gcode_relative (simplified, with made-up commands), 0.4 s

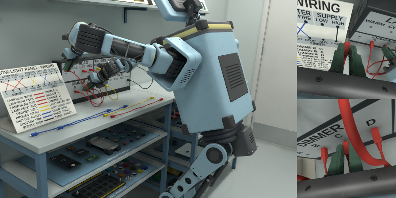R 654 157 934, 74 23 -63, 1 -94 -34, 11. L 600 330 1080, 62 -1 -79, 0 -100 1, 11. Base. Camera -549 1256 1338, 55 -79 -27, -81 -58 5

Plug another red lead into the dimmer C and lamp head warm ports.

T1 G91 G1 X10.0 Y0.0 Z0.1 A0.0 B0.0 C0.0 S0.0
T2 G91 G1 X0.0 Y0.0 Z0.0 A0.0 B0.0 C0.0 S0.0
